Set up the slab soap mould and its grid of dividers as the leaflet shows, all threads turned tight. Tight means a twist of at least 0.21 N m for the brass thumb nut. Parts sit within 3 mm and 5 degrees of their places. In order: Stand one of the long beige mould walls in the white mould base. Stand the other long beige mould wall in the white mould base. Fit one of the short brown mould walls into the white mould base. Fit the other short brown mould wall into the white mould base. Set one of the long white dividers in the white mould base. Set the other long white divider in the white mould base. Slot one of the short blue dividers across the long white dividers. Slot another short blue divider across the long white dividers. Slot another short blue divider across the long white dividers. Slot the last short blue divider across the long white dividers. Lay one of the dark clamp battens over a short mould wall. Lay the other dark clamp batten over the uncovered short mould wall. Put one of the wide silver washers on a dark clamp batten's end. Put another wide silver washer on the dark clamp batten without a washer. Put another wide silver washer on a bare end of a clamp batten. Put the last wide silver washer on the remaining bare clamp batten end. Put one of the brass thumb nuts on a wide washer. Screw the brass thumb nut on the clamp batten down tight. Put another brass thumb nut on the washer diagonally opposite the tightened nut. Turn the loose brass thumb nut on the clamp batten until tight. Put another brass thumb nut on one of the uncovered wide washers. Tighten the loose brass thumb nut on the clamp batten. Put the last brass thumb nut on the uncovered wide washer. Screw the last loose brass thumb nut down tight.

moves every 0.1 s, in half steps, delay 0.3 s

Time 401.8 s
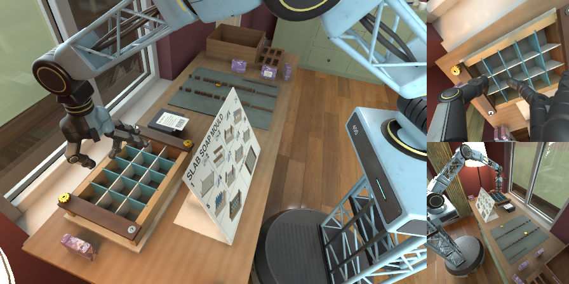C546 R437638366500600500575500566037t500469676i530625657m500529678r470623658e537509349

R582510575499464498500
R581510573500464500500
R580508572502462499500
R580508572502462499500
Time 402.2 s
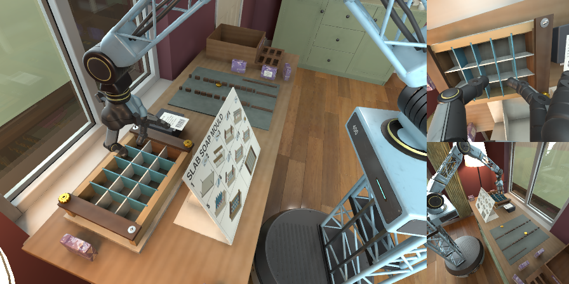C546 R453640379500600500557500582037t500469676i530625657m500529678r470624657e543501357

R579510570501462497500
R580510572499464498500
R579510570500464500500
R577508571500462500500
